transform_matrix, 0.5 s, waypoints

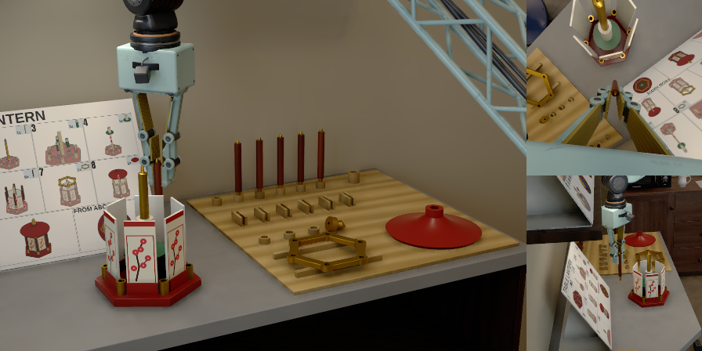R 911 347 165, 1 0 -100, 73 69 0, 14. Camera -580 852 675, 86 -41 -31, -44 -90 0
matrix: -0.685 0.728 0.008 0.911 0.728 0.685 -0.003 0.347 -0.008 0.004 -1.000 0.165; gripper: 0.014

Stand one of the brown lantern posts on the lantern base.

matrix: -1.000 -0.015 0.002 0.882 -0.015 1.000 -0.001 0.425 -0.002 -0.001 -1.000 0.166; gripper: 0.000
